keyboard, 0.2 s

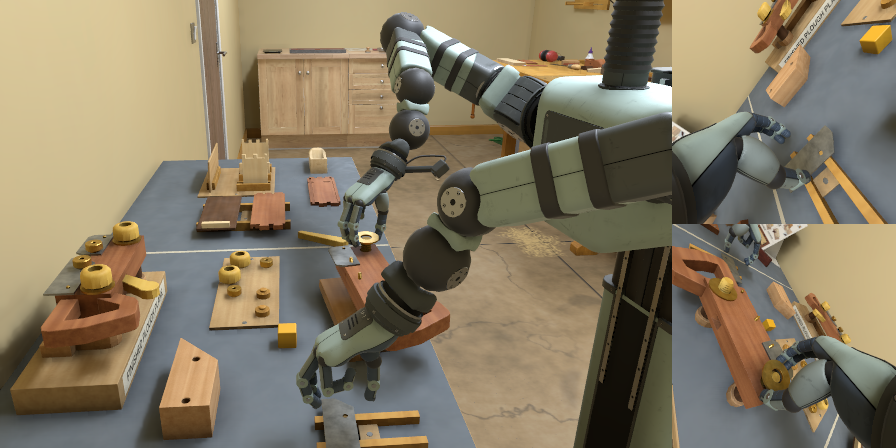R 52 386 909, -3 100 -8, -80 -7 -59, 39, tips 13 13 104, 20 65 105, 5 64 105, -8 34 54. L 9 433 552, 0 100 0, 99 0 10, 50, tips 12 -8 105, 20 -70 106, 6 -71 105, -9 -34 55. Base. Camera 1357, 0 37 93, 100 0 0

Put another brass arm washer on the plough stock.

R> r1 w1 k2 x2
